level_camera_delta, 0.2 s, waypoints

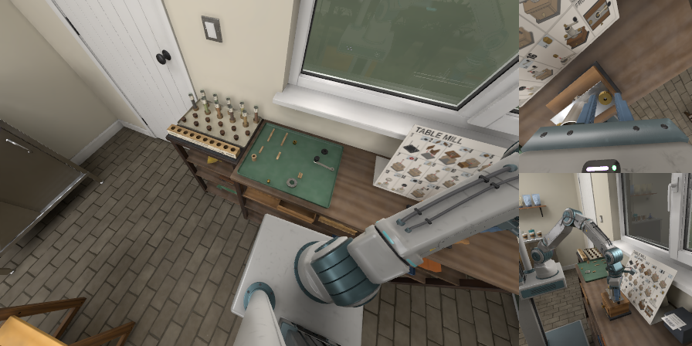R 770 622 151, 1 100 0, 55 0 -84, 33. Base. Camera 755, 0 87 50, 100 0 0

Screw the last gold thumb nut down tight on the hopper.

R500505500500495500501 B500500499
